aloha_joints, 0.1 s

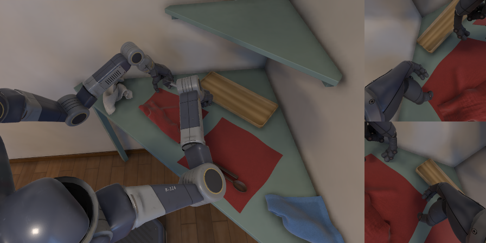R joints 14 59 -66 65 37 -69 33, 617 -37 57, -11 0 -99, 97 21 -11, 40, tips 15 19 124, 24 74 125, 6 74 125, -10 40 66, -21 39 59. L joints 13 42 -25 71 19 -78 0, 619 157 57, -11 0 -99, -97 22 10, 40, tips 15 -19 124, 24 -74 126, 7 -74 126, -10 -40 66, -22 -39 59. Torso joints 554. Base. Camera 158 -403 776, 42 42 -81, 66 -75 -5
[0.223, 0.735, -0.434, 1.235, 0.325, -1.363, 0.001, 0.42, 0.015, -0.019, 0.124, 0.024, -0.074, 0.126, 0.007, -0.074, 0.126, -0.010, -0.040, 0.066, -0.022, -0.039, 0.059, 0.245, 1.033, -1.156, 1.143, 0.643, -1.197, 0.583, 0.42, 0.015, 0.019, 0.124, 0.024, 0.074, 0.125, 0.006, 0.074, 0.125, -0.010, 0.040, 0.066, -0.021, 0.039, 0.059, 0.554, 0.000, 0.000, 0.000]

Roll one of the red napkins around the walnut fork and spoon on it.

[0.231, 0.698, -0.435, 1.265, 0.300, -1.260, -0.008, 0.41, 0.015, -0.019, 0.124, 0.024, -0.074, 0.126, 0.007, -0.074, 0.126, -0.010, -0.040, 0.066, -0.021, -0.039, 0.058, 0.259, 1.009, -1.176, 1.168, 0.548, -1.123, 0.620, 0.41, 0.015, 0.019, 0.124, 0.024, 0.074, 0.125, 0.006, 0.074, 0.125, -0.010, 0.040, 0.066, -0.021, 0.039, 0.059, 0.554, 0.000, 0.000, 0.000]
